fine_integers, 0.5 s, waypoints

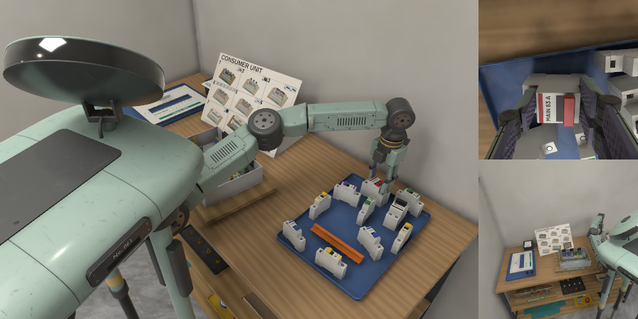R 719 -450 76, 0 0 -100, -44 -90 0, 45. Base. Camera -183 -508 829, 65 42 -63, 51 -86 -4
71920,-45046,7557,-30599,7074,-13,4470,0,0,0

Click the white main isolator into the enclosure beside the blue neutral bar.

71823,-44359,11311,-30600,7092,0,3485,7,12,0
